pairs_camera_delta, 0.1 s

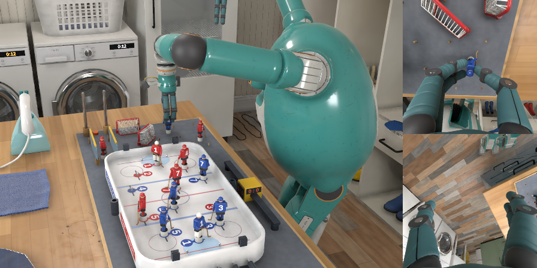R 76 -443 1878, -2 90 43, -13 42 -90, 126, tips 0 -75 146, 12 74 147, -12 74 147. L -109 -57 1632, 0 92 39, -26 -38 89, 11, tips 0 15 145, 12 -12 147, -12 -14 146. Base. Camera 718, 1 -90 -43

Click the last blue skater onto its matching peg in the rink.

R: position x=+0 y=+0 z=+0 | L: position x=+0 y=-8 z=-4 grip=-11 thumb thumb_x=+0 thumb_y=-10 thumb_z=-4 index index_x=+0 index_y=+7 index_z=-3 middle middle_x=+0 middle_y=+5 middle_z=-1 | base forward=+0 left=+0 turn_left=+0.0
